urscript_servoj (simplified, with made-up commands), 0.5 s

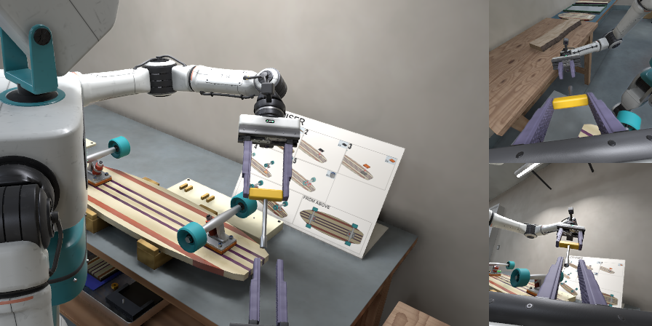R joints 1 28 2 89 -39 75 -94, 449 -179 190, 28 88 37, 95 -30 0, 30. L joints 90 27 -81 75 -47 73 -64, 489 -34 261, -24 -74 -63, -95 31 0, 68. Torso joints 392. Base. Camera 151 -827 748, 30 84 -44, 95 -30 8
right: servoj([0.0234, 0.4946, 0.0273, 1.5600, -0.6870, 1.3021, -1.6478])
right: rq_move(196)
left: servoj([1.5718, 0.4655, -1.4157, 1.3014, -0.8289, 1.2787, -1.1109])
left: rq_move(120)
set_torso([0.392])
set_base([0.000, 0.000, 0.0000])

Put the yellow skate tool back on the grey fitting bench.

right: servoj([0.0237, 0.4941, 0.0271, 1.5590, -0.6869, 1.3027, -1.6483])
left: servoj([1.5394, 0.4624, -1.3893, 1.2796, -0.8013, 1.2622, -1.1402])
left: rq_move(139)
set_base([0.000, 0.000, -0.0003])
